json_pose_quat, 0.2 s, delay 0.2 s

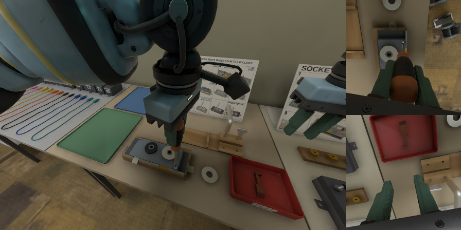R 393 -322 208, 0 0 -100, 34 94 0, 32. L 393 -21 215, 0 -1 -100, -83 56 -1, 29. Base. Camera 223 -5 419, 76 -4 -65, -5 -100 0
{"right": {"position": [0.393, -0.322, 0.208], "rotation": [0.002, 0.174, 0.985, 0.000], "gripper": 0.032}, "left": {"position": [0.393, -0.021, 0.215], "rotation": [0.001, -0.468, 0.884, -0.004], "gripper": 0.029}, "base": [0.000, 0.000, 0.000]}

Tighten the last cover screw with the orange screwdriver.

{"left": {"position": [0.392, -0.020, 0.216], "rotation": [-0.002, -0.812, 0.584, -0.004], "gripper": 0.000}}
